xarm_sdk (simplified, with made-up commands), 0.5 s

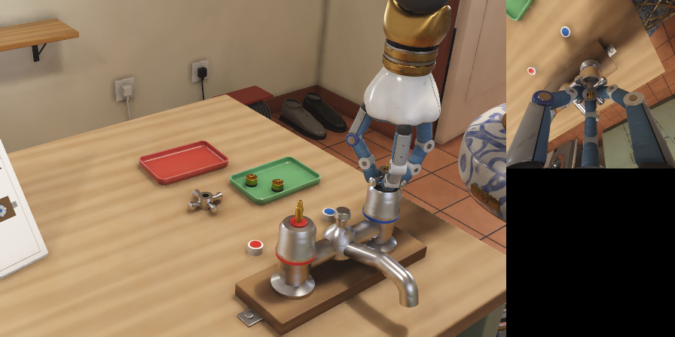R 463 76 129, 1 0 -100, -50 87 0, 13, tips 0 -20 146, 16 10 146, -4 3 145. Camera 970 632 556, -42 -76 -50, -88 47 4
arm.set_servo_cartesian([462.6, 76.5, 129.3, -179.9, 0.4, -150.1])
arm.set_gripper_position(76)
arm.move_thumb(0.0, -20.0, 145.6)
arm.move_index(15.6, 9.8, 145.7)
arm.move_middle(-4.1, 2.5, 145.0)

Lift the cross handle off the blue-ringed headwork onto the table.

arm.set_servo_cartesian([463.4, 75.4, 158.9, -179.8, 0.4, -150.2])
arm.set_gripper_position(0)
arm.move_thumb(0.0, -12.1, 142.7)
arm.move_index(5.5, 3.3, 140.4)
arm.move_middle(4.5, -2.7, 139.1)
